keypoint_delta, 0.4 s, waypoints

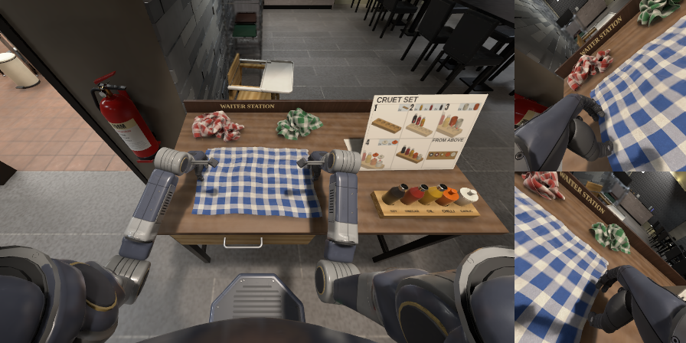R 220 600 423, 1 100 0, 1 0 100, 45, tips 15 17 124, 24 77 126, 6 77 125, -10 41 66, -21 39 60. L -216 601 427, 0 100 0, -1 0 -100, 46, tips 15 -16 125, 24 -77 126, 6 -77 125, -10 -40 66, -21 -39 59. Base. Head 0 54. Camera 1452, 0 81 58, 100 0 0

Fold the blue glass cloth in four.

R495526499499499521498499480t501510499i499493499m500493499r500500499l500500499 L493524507500501509500501491t500493499i500504499m500504499l500500500 B500500500
